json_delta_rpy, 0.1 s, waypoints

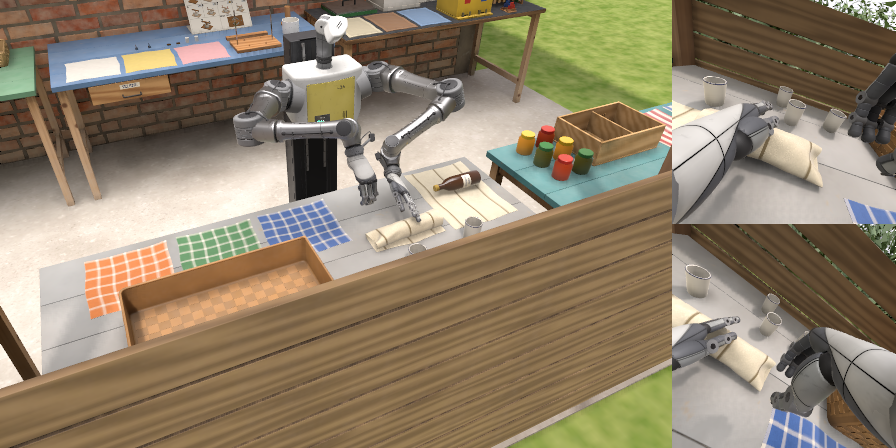R 690 -125 152, 0 0 -100, 100 0 0, 32, tips 15 27 134, 25 75 135, 6 75 135, -11 75 131. L 704 -44 70, 38 -70 -61, -89 -45 -4, 40, tips 30 -105 101, 29 -155 105, 5 -166 110, -16 -158 104. Base. Camera 1964 -826 1188, -71 33 -62, 42 91 0

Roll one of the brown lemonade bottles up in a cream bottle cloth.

{"right": {"position": {"x": -0.2, "y": -0.1, "z": 0.2}, "rotation": {"roll": -0.1, "pitch": 0.3, "yaw": 0.0}, "grip": 0.32, "thumb": {"thumb_x": -0.3, "thumb_y": -0.6, "thumb_z": -0.1}, "index": {"index_x": -0.5, "index_y": 1.2, "index_z": 0.2}, "middle": {"middle_x": 0.0, "middle_y": -0.2, "middle_z": -0.1}, "ring": {"ring_x": 0.0, "ring_y": -0.2, "ring_z": 0.1}}, "left": {"position": {"x": 6.3, "y": -0.7, "z": -4.0}, "rotation": {"roll": -0.3, "pitch": 0.4, "yaw": 0.1}, "grip": 0.39, "thumb": {"thumb_x": 0.5, "thumb_y": -0.1, "thumb_z": 0.3}, "middle": {"middle_x": 0.2, "middle_y": 0.1, "middle_z": -0.4}, "ring": {"ring_x": -4.2, "ring_y": 2.6, "ring_z": 2.6}}, "base": {"forward": 0.0, "left": -0.1, "turn_left": 0.0}}
